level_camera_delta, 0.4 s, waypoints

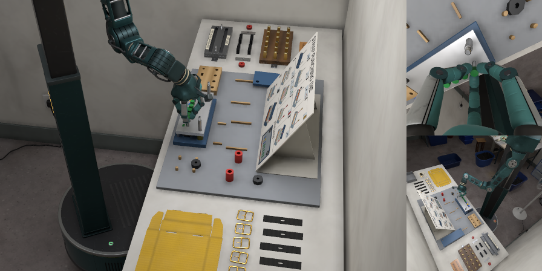R -70 1251 1448, 0 100 -2, -94 0 -35, 10, tips 0 -13 152, 12 7 152, -12 7 152. Base. Camera 1358, -1 68 73, 100 2 0

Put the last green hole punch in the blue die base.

R500505501500500500490t500505498i493496496m506497497 B500500500
